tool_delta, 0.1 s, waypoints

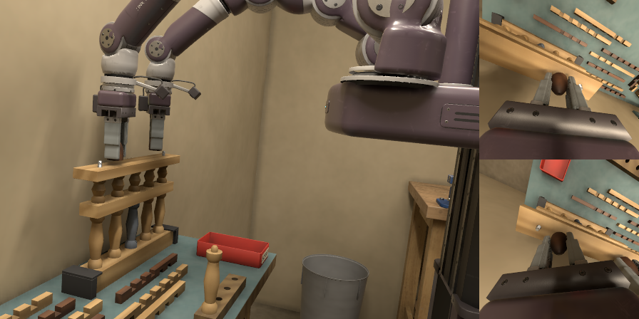R -198 105 986, 1 100 0, 29 0 -96, 30. L -247 113 826, 1 100 0, -4 0 -100, 30. Base. Camera 382, 1 13 99, 100 -9 0

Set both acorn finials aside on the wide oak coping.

R497503518499500565471 L500500510500500529471 B500500500
